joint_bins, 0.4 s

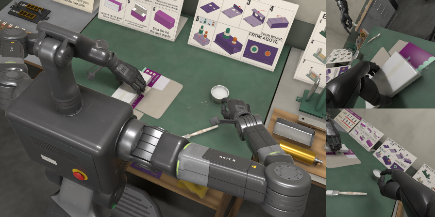R joints 19 105 -45 127 76 -9 20, 368 -343 948, 17 19 -97, 91 34 23, 0, tips 32 78 95, 29 110 121, 5 40 64, -10 38 59, -22 37 54. L joints 68 45 -89 105 85 -41 -48, 426 83 835, 26 -3 -96, 11 99 0, 79, tips 16 -2 125, 21 -95 126, 4 -96 125, -12 -95 121, -28 -91 109. Torso joints 311. Base. Camera -380 -425 1976, 54 24 -81, 42 -91 1

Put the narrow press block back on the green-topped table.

128 128 128 128 128 128 128 0 128 128 128 128 128 128 128 128 128 128 128 128 128 128 128 141 134 136 139 133 114 142 170 128 128 128 128 128 128 128 128 128 128 129 129 128 128 128 128 128 128 128
